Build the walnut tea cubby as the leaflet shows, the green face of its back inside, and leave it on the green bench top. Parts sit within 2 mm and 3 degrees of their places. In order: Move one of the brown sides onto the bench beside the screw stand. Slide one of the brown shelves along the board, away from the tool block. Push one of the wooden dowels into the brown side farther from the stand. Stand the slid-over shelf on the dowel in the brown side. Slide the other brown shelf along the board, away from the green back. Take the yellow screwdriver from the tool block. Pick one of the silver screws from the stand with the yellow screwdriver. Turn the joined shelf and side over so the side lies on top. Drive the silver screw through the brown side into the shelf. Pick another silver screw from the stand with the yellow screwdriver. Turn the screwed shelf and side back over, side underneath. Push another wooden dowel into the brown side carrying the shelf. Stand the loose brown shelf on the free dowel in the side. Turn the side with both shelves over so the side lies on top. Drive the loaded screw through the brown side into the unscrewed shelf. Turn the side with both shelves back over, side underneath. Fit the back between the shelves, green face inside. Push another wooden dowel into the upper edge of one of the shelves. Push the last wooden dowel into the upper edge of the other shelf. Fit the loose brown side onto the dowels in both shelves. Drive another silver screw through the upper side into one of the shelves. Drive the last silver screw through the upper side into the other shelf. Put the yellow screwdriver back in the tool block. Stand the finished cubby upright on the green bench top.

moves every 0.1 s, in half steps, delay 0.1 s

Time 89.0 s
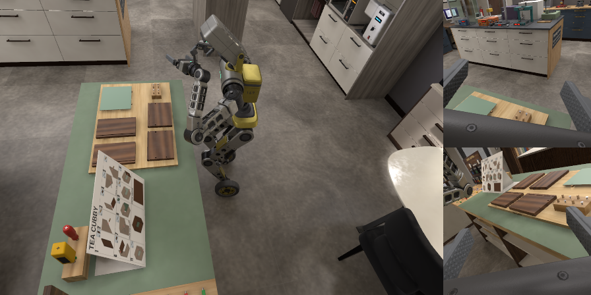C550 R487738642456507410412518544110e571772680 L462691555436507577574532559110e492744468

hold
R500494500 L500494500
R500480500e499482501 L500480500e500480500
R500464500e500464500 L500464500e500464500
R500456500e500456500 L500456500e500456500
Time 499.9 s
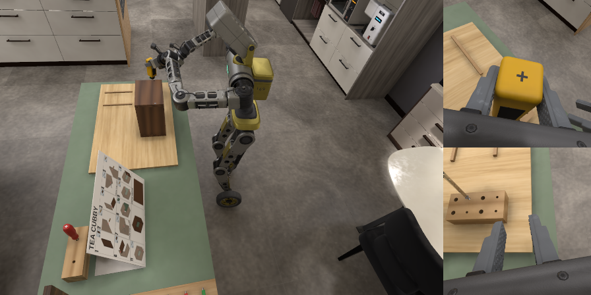C550 R435759620431567473464500593029e527709681 L416728591433556549559500581042e474713497

L501462499
L500462500
L500466500
L500478500
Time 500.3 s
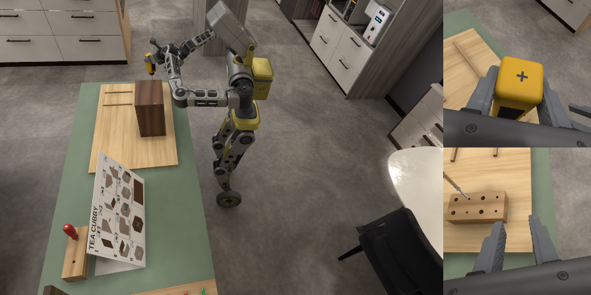C550 R435759620431567473464500593029e527709681 L416722590433556549559500580042e474709497

L501490501
hold
L500498500
L500494500
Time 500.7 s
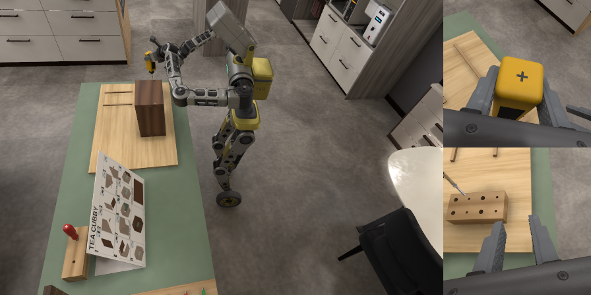C550 R435759620431567473464500593029e527709681 L416720591433556549559501581042e474708497

L501476501
L503452503
L504426504500498500500
L504408504
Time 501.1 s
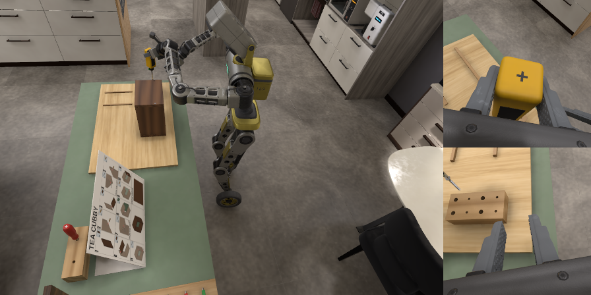C550 R435759620431567473464500593029e527709681 L417711591433556548559500581042e473703499

L506398505500498500500
L505398507501498501500
L505400507501496501500
L505400507
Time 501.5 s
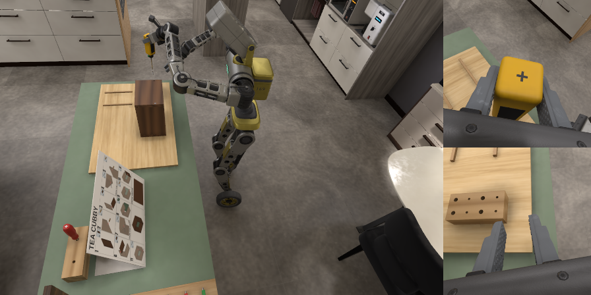C550 R435759620431567473464500593029e527709681 L418689592432556547557500582042e475689505

L506400505500498500500
L507400501501498501500
L509406484501496501500
L511416461
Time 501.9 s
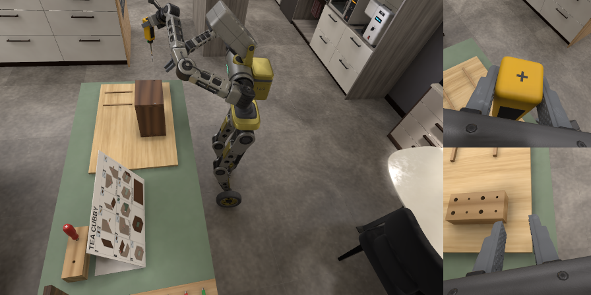C550 R435759620431567473464500593029e527709681 L419670593432556547556500583042e478679510

L515440433500496500500
L517466413500496500500
L518486403500496500500e489514423
L518496400500496500500
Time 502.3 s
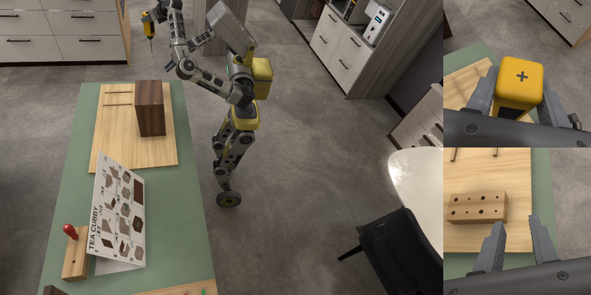C550 R435759620431567473464500593029e527709681 L422659578430556544554500584042e479672502

L518500403
L518502403500496500500
L519514409
L516530420500498500500
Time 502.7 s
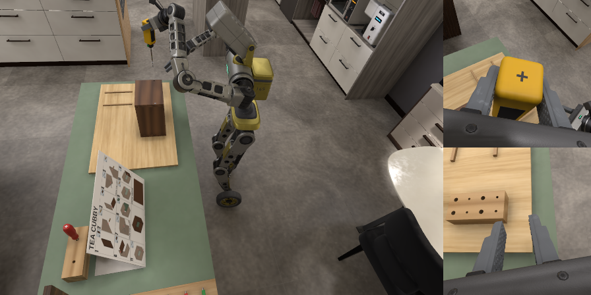C550 R435759620431567473464500593029e527709681 L427660554429556542551500586042e479678480

L509544451
L502548483
L500532500
L500512503
